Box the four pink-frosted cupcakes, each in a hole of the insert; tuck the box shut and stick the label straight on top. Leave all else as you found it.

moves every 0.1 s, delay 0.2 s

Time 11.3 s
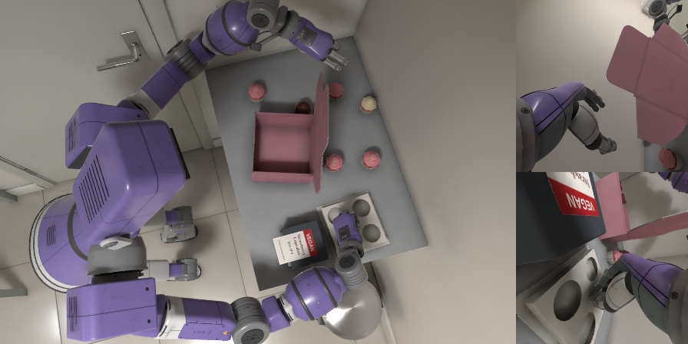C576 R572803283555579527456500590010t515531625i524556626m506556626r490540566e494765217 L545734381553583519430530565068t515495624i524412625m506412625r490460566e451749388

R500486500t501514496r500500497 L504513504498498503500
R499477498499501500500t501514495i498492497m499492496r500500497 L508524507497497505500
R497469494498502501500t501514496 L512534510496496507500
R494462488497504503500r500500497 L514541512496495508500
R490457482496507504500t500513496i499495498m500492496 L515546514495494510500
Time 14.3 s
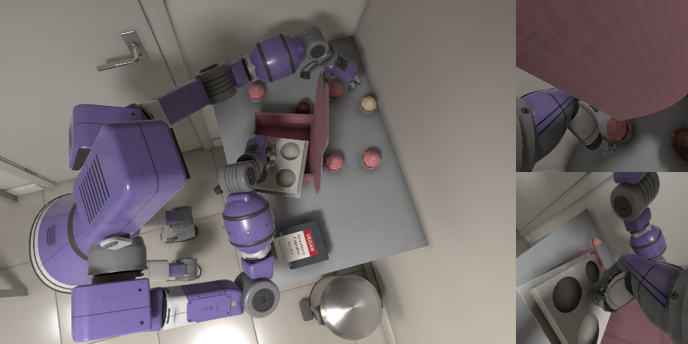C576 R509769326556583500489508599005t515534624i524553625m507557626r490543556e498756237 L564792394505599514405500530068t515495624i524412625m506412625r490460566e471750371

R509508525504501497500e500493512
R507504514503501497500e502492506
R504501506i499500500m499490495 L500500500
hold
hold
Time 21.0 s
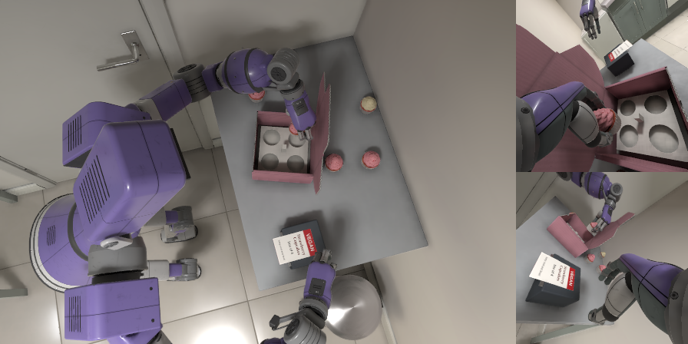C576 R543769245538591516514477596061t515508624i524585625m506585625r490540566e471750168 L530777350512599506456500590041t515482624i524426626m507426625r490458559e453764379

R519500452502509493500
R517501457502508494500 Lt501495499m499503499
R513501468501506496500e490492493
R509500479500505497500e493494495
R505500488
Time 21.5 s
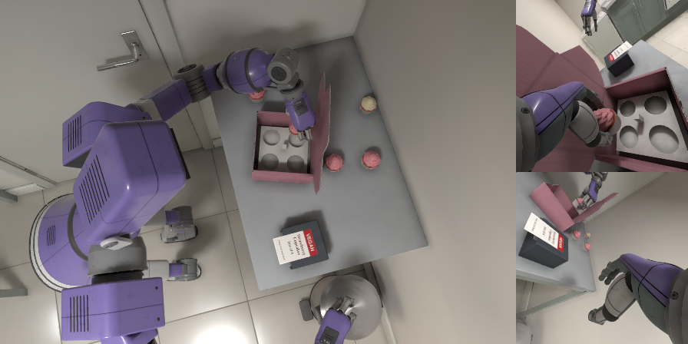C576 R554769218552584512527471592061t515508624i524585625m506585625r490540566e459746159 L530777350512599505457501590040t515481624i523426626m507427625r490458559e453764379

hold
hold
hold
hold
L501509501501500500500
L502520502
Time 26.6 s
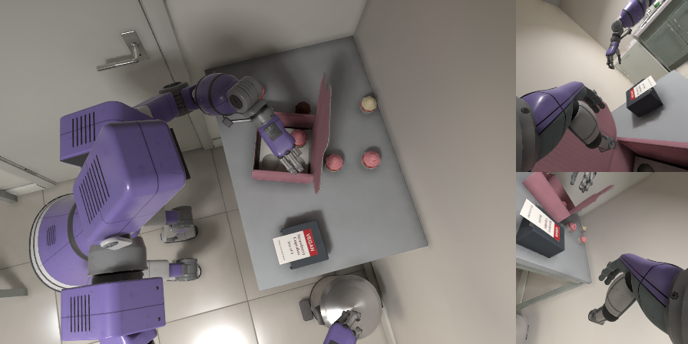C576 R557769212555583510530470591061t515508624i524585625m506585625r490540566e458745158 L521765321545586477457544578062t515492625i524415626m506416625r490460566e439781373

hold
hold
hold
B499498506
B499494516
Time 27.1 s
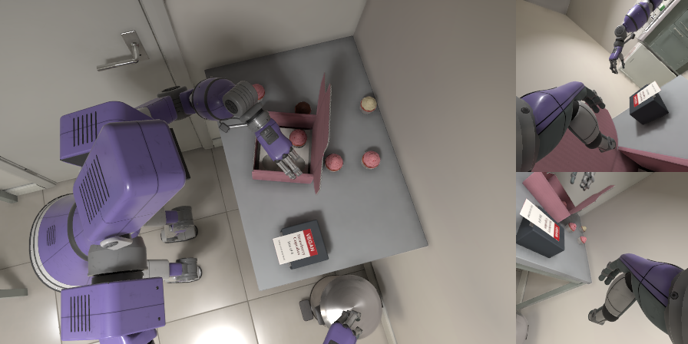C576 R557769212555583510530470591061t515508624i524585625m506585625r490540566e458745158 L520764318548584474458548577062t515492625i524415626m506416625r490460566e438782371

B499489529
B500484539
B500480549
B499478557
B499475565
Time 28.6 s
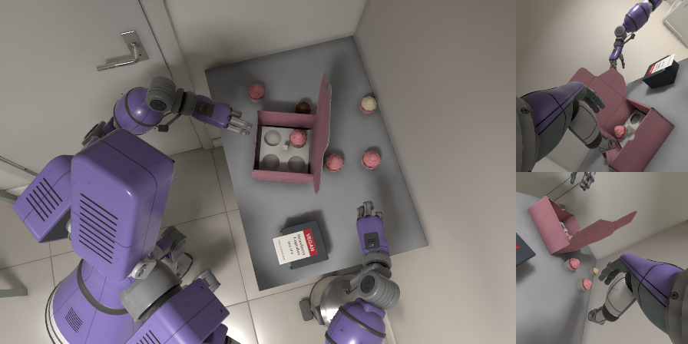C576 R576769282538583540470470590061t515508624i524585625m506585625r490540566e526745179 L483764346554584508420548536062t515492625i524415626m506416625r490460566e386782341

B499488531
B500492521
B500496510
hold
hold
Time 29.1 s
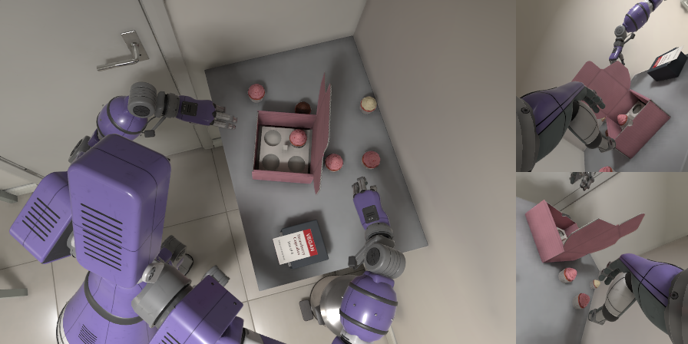C576 R574769297533583545459470586061t515508624i524585625m506585625r490540566e539745190 L474764349553584515416548526062t515492625i524415626m506416625r490460566e377782330

R496505508497501503500t500499500i500502500m500502500
R493512519493503506500t500497500i500504500m500504500
R490518531489504509500
R487523539487505511500m500502500
R484526544485507513500
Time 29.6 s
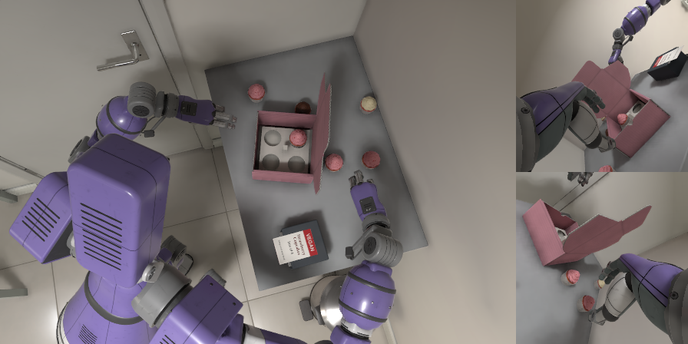C576 R572773303528588538463474589066t515507624i524587625m506587625r490540566e541747195 L474764349552584515416548526062t515492625i524415626m506416625r490460566e377782330

R483528546484507514500
R484526544485506513500
R486524539486506511500
R489518529490505508500
R492512520493503506500
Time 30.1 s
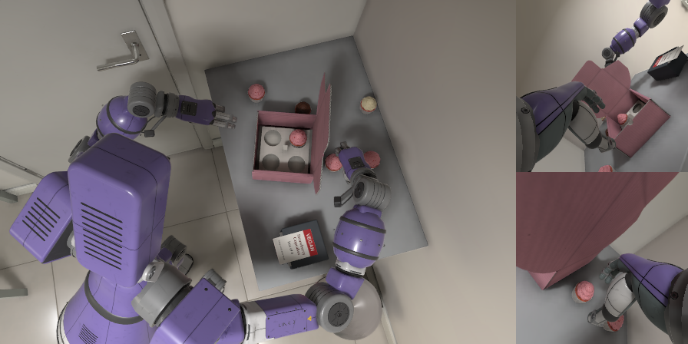C576 R563787325507599509478493597068t515506624i524588625m506588625r490540566e542754227 L474764349552584515416548526062t515492625i524415626m506416625r490460566e377782330

R496506510
hold
hold
hold
R501510500
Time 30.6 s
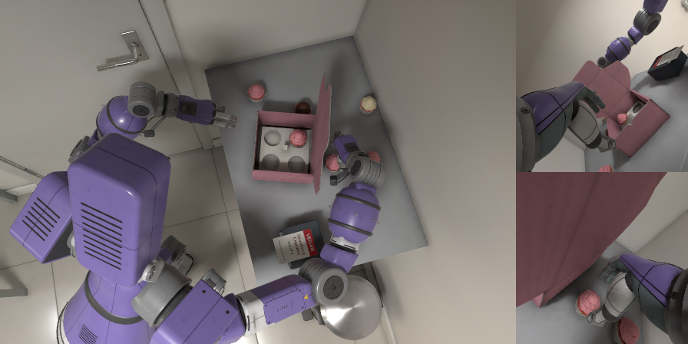C576 R560792332500600500482500598068t515506624i524588625m506588625r490540566e539753242 L474764349552584515416548526062t515492625i524415626m506416625r490460566e377782330

R501519500
R501524499
R500526500
R500524500
R500518500
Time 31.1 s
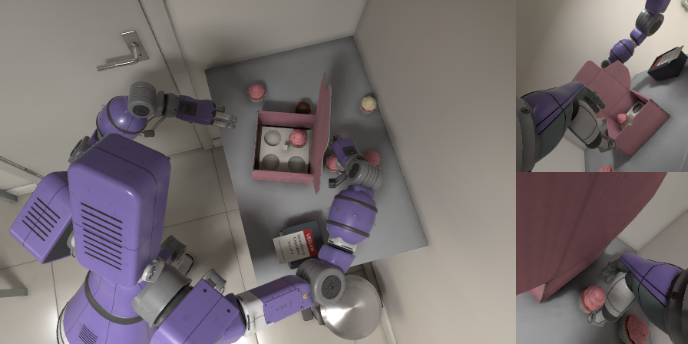C576 R560800332500600500482500598068t515506624i524588625m506588625r490540566e538756242 L474764349552584515416548526062t515492625i524415626m506416625r490460566e377782330

R500510500
hold
hold
hold
Rt500505500i500494500m500495500 L504504507498497502500t500503500i500497500m500496500
L508509514496494504500
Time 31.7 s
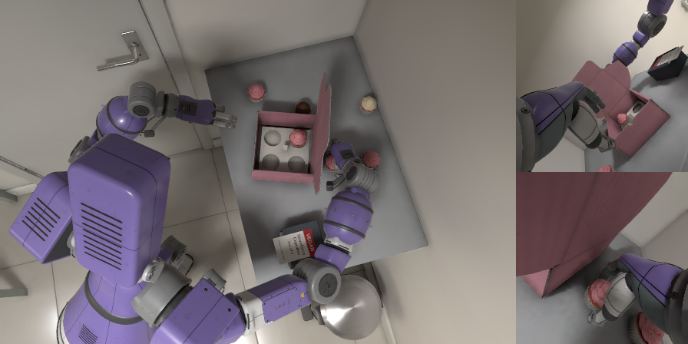C576 R560807332500600500482500598068t515506624i524588625m506588625r490540566e536759242 L474764349553584515416548526062t515492625i524415625m506416625r490460566e377782330

Rt500505500i500494500m500495500 L513514522493492507500
Rt500505500i500495500m500495500 L517517529491489509500
Rt500504500i500495500m500495500 L520521535490486510500
Rt500504500i500495500m500495500 L522523537489485511500
Rt500499500i499500500m500495500 L522523538489485511500
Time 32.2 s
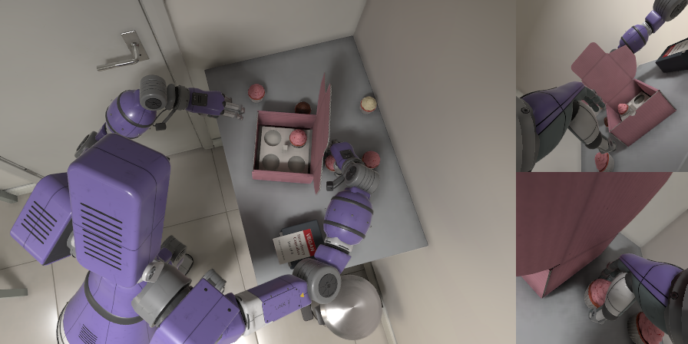C576 R560807332500600500482500598056t515511624i524581625m506582625r490540566e536759242 L479770358542590512409541511067t515494625i524412626m506412625r490460566e384780333

Rt500501500i499500500m500499500 L523523539489485511500
Rt500506500i500498500m500498499r500500499 L522524539489485511500
Rt500508499i500497500m500499499r500500497 L522524538489485511500
Ri500497500m500498500 L520521534490486510500
R500498500i500496500m500496500r500500497 L517518530492488509500
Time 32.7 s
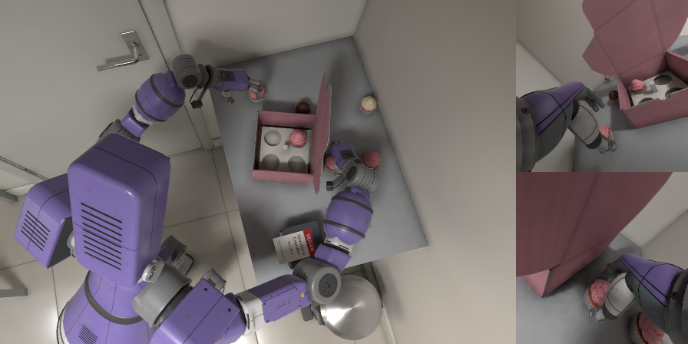C576 R560807332500600500482500598051t515512624i523579625m506579626r490540566e536759242 L490783379520598499404519477067t515494625i524412626m506412625r490460566e402773340

R500490499r500500497 L512513522495491506500
R500482498t501505500m500496499e506491496 L508509514497494504500
R500476489500500501500m500497499r500501498 L504504507498497502500
R500475477499500502500
R499478463498500503500 L500500500
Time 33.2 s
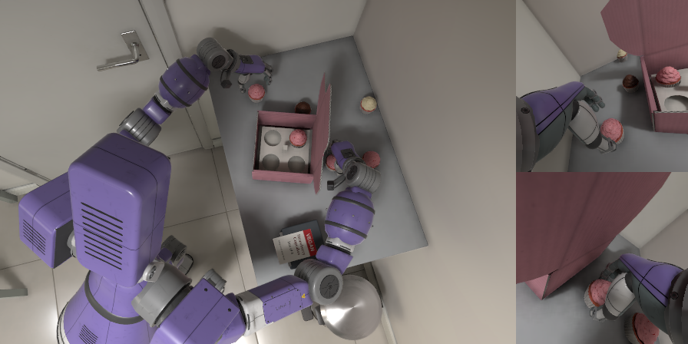C576 R560803332500600500482500598048t515514624i524577626m507578626r490540561e537757241 L498792392506599488409500458068t515494625i524412626m506412625r490460566e418763343

R498483453498499503500
R498484447498499504500
R498484447498499505500t500506499i499496499m500497499r500501499
R497484448498499504500
R495485449497499504500e501482453
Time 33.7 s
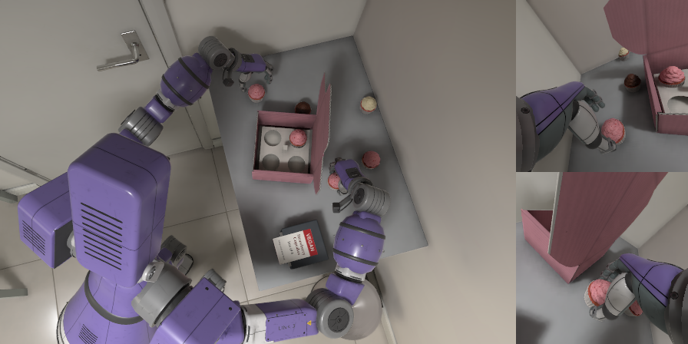C576 R559792311496600498481501598047t515515624i524577626m507577625r490541560e542754221 L498792393506599487410500457068t515494625i524412626m506412625r490460566e419762343

R487485452496498503500
R477485457495496501500
R463487467493495499500 L500500500
R453489480492494497500
R449491495493496495500
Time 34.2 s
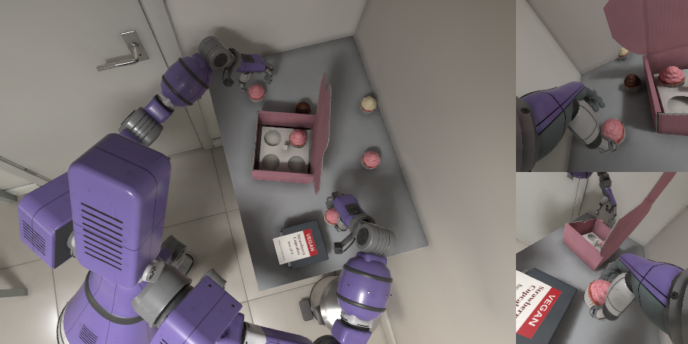C576 R553783284492599492478506597045t515516624i523576625m507576625r490542559e542744196 L498792393506599487410500457068t515494625i524412626m506412625r490460566e419762343

R448492508494500495500
R457494525499509495500
R470496539504516495500
R480497547507521496500
R487498552509524497500
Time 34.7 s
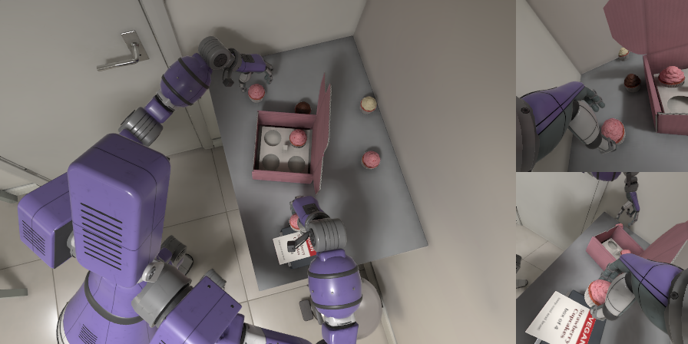C576 R527779284501598482480518596044t515516624i523576625m507576625r490542559e543745199 L498792393506599487410500457068t515494625i524412626m506412625r490460566e419762343

R490498553510524497500
R491498552510524496500
R491499553510525496500
R491499552510524496500
R491500553510524495500e479508555
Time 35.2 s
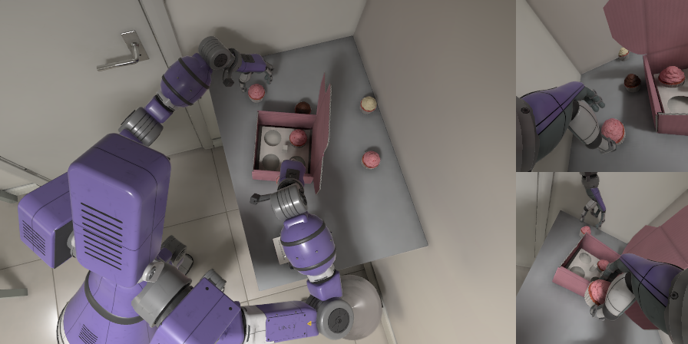C576 R520777312503600497523503597044t515517624i523575625m507576625r490542559e541755226 L498792393506599487410500457068t515494625i524412626m506412625r490460566e419762343

R491500552510524495500t500505500i500497500m500497500e476505553
R491500549510523496500e473503550
R492500544509521496500
R495500532506515497500
R497501521504510498500
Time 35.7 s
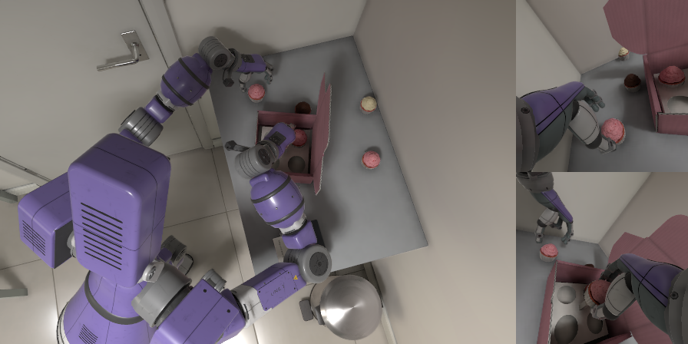C576 R515777341513599512563483576043t515517624i523575625m507575625r490542559e529760255 L498792393506599487410500457068t515494625i524412626m506412625r490460566e419762343

R499501511
hold
Rt500505500i500496500
hold
R500501500500501500500 L500502500
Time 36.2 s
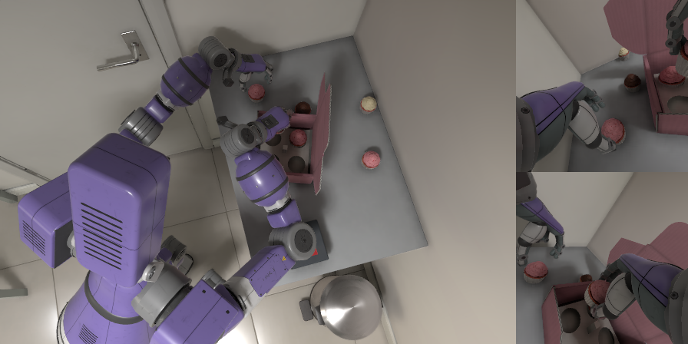C576 R513777352518597516574476563042t515517624i523575625m507575625r490542559e522759266 L498792393506599487410500457068t515494625i524412626m506412625r490460566e419762343

R500506501498501502500 L501509500
R500512501496500505500 L501517500
R500518502494500507500 L501523500501500500500
R499523503492500509500 L500527500
R498528503492500509500 L500524500
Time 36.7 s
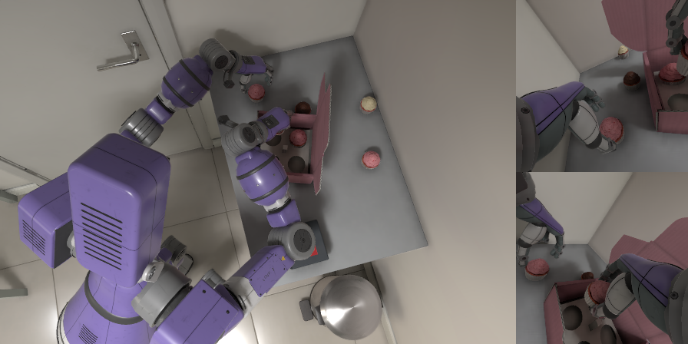C576 R513779352515598513575481563041t515517624i523574625m507574625r490542559e521760266 L499796393506599487410500457068t515494625i524412626m506412625r490460566e419763343

R499531503493500508500t501507499m499497500 L500518500
R499530503496500505500e495506500 L500510500
R499528502
R499523500
R499519500500500500500
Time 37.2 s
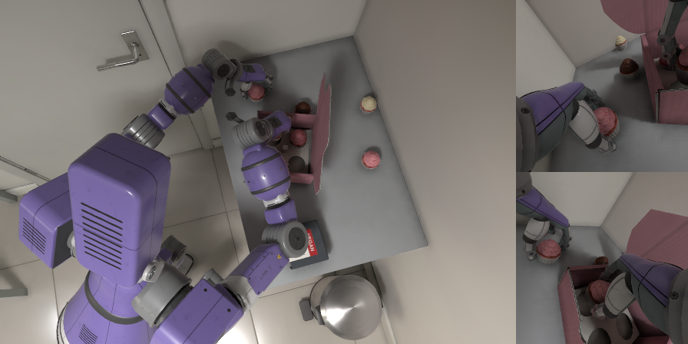C576 R512795353500600500576500564040t515518624i523574626m506574625r490542559e517764267 L499807393506599488410500457068t515494625i524412626m506412625r490460566e419767341

R500515500
R500512500
R500507500
hold
hold
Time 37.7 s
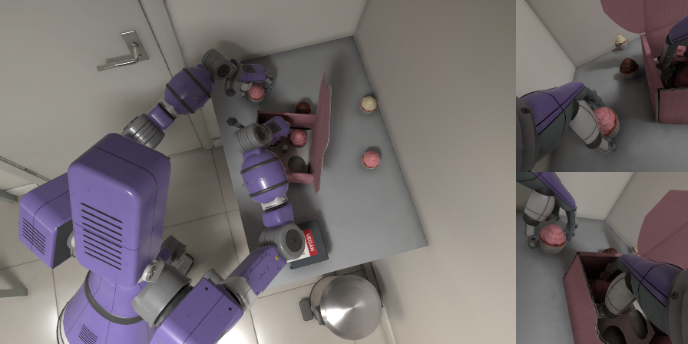C576 R512805354500600500577500564040t515519624i523574626m506574625r490542559e516767266 L499807393506599488410500457068t515494625i524412626m506412625r490460566e419767341

Rt500504500 Lt500499500i500502500m500503500
Rt500501500i500499500m500499500 Lt500497500i500504500m500505500
Rt500499500i500501500m500501500 Li500505500m500505500
Rt500498500i500502500m500502500 Lt500497500i500505500m500505500
Rt500498500i500503500m500502500 Lt500497500i500505500m500505500
Rt500497500i500503500m500503500 Li500505500m500505500
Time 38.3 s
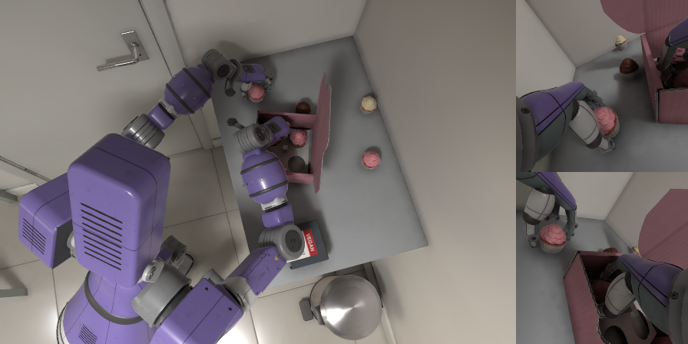C576 R512805354500600500577500564041t515518624i523574625m506574626r490542559e515768266 L499807393506599488410500457061t515492625i524416626m506416626r490460566e419767341

Rt500493500i500507500m500508500r500500501 Lt500497500i500505500m500505500
Rt500489500i500512500m500512500r500499504 Lt500497500i500505500m500505500
Rt500488500i500512500m500512500r500499505 Lt500497500i500505500m500505500
Rt500491500i500509500m500510500r500499505 Lt500500499i500501500m500501500
Rt500494500i500502500r500499503 Lt500495499i500502499m500502499r500500499
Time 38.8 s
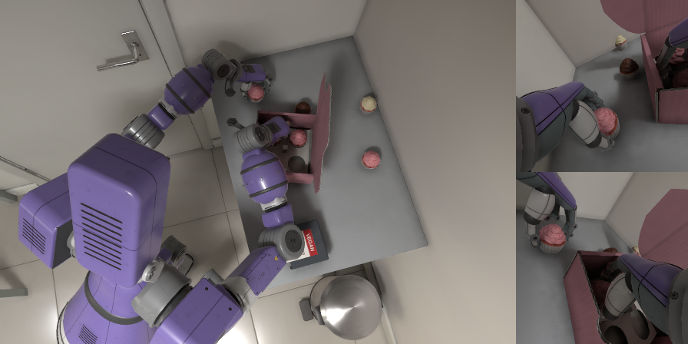C576 R512805354500600500577500564058t515510624i523584626m506583625r490542562e515768266 L499807393506599488410500457051t515490625i524423626m506424626r490460566e419767341

Rt500502500i500498500m500502500r500499502 Lt501493499r500500497
Rt500505500i500499500m500499500 Lt501492500i500503500m500503499
Rt500509500i500498500m500496500r500500498 Li500504500r500500497
R500500499r500500497 L501498500t500494500m500504499r500500497
R500492499t500507500m500496500 L501490500
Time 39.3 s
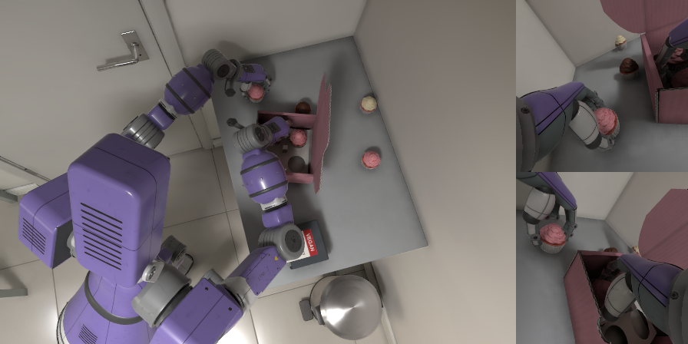C576 R512805354500600500577500564067t515506624i523587625m506588625r490540566e515768266 L499807393506599488410500457049t515488624i524424625m506424625r490460563e419767341

R500481499t500506500i500497500m500497500r500500497 L501481499r500499498
R501469499t500497500i500498500m500501501r500500503 L502472494500504500500
R501461497502500498500e509484504 L504466486501509499500
R502453494507499491500 L508460476502515497500
R503453487510496486500 L511461468502520497500t500493500i499504500m500503500r500499499
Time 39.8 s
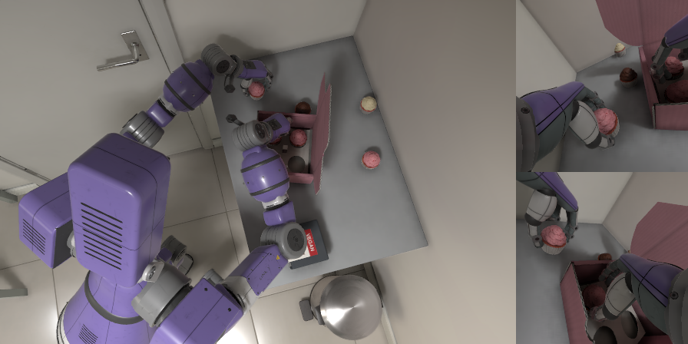C576 R512795353501600501577499564057t515512624i523584625m506584625r490540564e517765267 L500797391506599488408501461047t515487624i524425625m506426625r490459560e419765342

R505468471505488491500 L513462462502523498500
R508486455497480497500 L513467457501525499500
R510499447491476501500e534496448 L513476452500526500500
R510503446489476503500e531492446 L513485448500526501500
R510505445488475504500 L512494446499526502500e515498495
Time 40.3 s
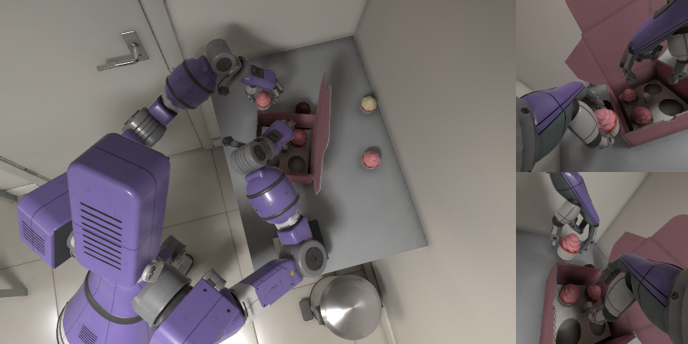C576 R515778338513599509560485579061t515509624i523584625m506585626r490540566e528761256 L505778371505599489400505501045t515486625i523426626m506426625r490458559e422761343

R510506445487475505500 L511501446499525503500e512496497
R510505446487475505500 L510504450499523503500e509491500
R510505445487474504500 L509504454499520503500t500494499i500505499m500505499e509488501
R509505446488475504500 L507504466499515503500e509492499
R511505446488476505500 L505503477498510502500e509497497
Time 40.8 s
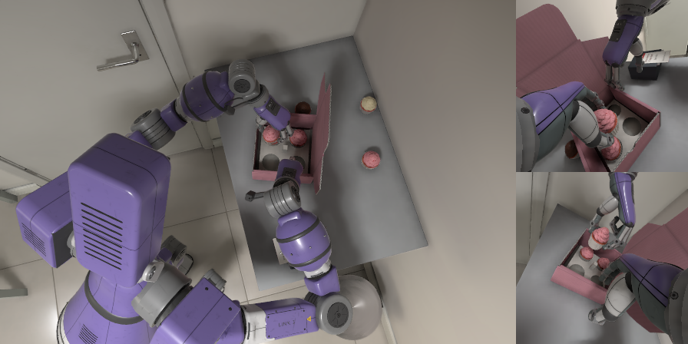C576 R520781308507599491517507598061t515509624i523584625m506585626r490540566e541755225 L511776343496599489411501545043t515485625i523427626m506427625r490458559e429759341

R519505450491480504500 L502501489499505501500
R529503456496485503500
R541502467501493501500
R549502481505500500500
R550504501507502499500
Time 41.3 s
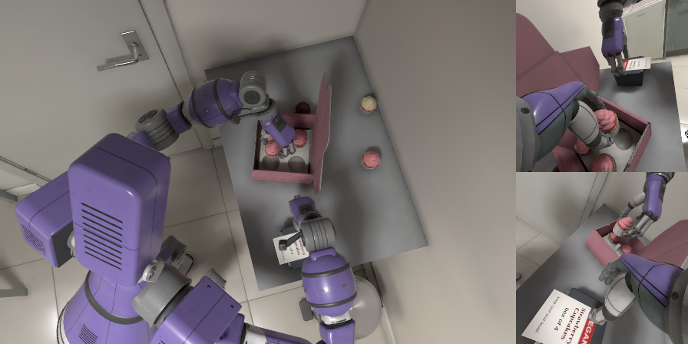C576 R531783280508598480480521596061t515509624i523584625m506585626r490540566e542743197 L512777334492599489418499557041t515485624i524428625m506429625r490458559e432756340

R547505519507502497500
R541507534506501495500
R535507543504500495500
R531508546504500495500e506517546 L500500500
R531508547504500495500
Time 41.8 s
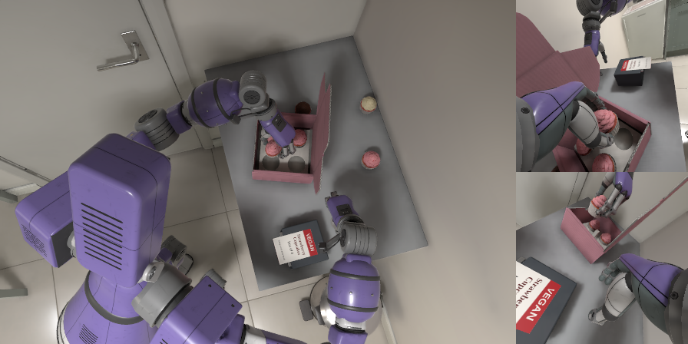C576 R556786288512599491482511598061t515509624i523584625m506585626r490540566e542743195 L512777334492599489418499557041t515484624i523429625m506429625r490458559e432756340

R531507547504500495500
R531508547504499494500
R531507547504499494500 Lt501493500
R530507546504500495500
R528507545504500495500
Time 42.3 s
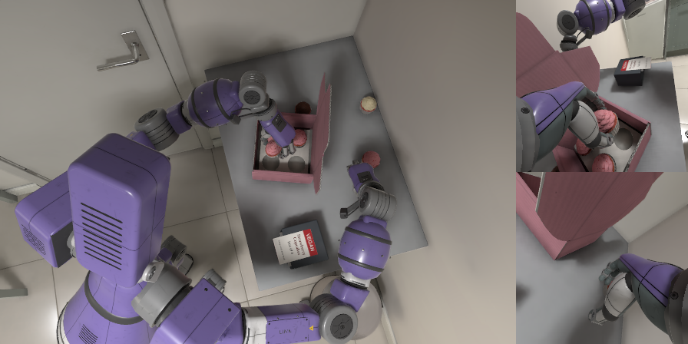C576 R573789310519598498482506598061t515509624i523584625m506585626r490540566e543751221 L512778334492599489418499557040t515484624i523429625m506429625r490458559e432756340

R525506540504500495500
R519504530503500496500
R512502520502500497500
R506501511
hold
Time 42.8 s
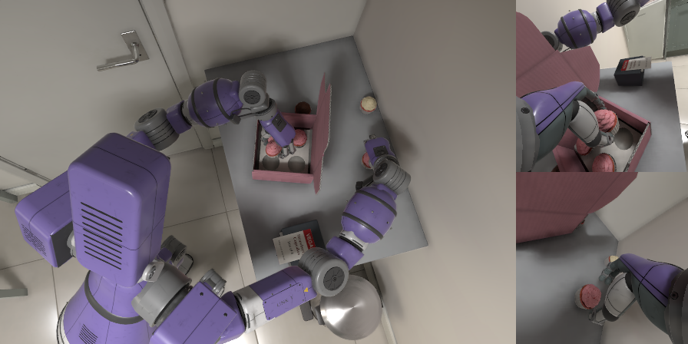C576 R588793331525597504482501598061t515509624i523584625m506585626r490540566e539748248 L512778334492599489418499557039t515483625i523429625m506429625r490458559e432756340

R500499502500500499500
hold
R499501500t500497500i500503500m500502500 L500501500
R499509501i500504500m500503500 L499509499t500495499
R499517502t500497500 L498519498499500500500t500496499
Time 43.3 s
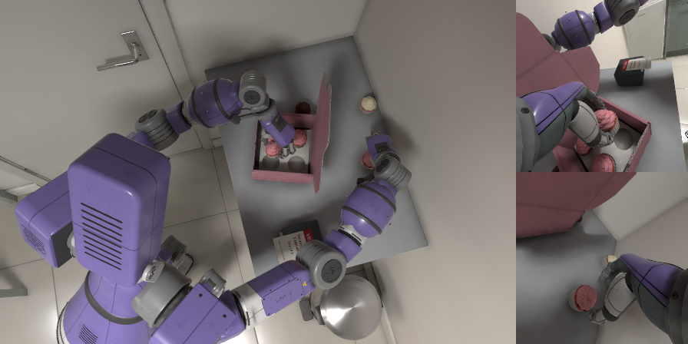C576 R589793334527596505482500598061t515509624i523585625m506585626r490540566e537746252 L512778334492599489418499557039t515483625i523429625m506429625r490458559e432756340

R499523502 L498528498
R500525501 L497534497r500501501
R500522500 L497534497500500499500i500502500
R500518500 L498532498
R500510500 L499527499
